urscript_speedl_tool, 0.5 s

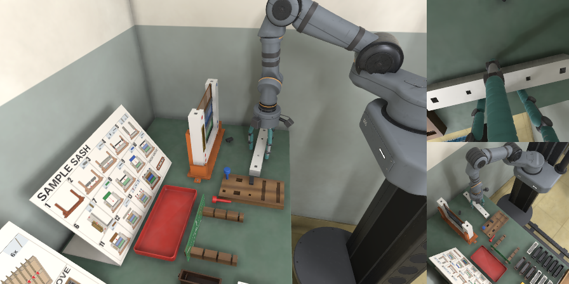R 181 686 779, 0 100 0, -23 0 97, 79. Base. Camera 1468, -2 64 77, 100 3 0

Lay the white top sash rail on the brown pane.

speedl(in_tool([0.000, 0.000, 0.000, 0.00, 0.00, 0.00]), a=5)
rq_move(217)
set_base([0.000, 0.000, 0.000])
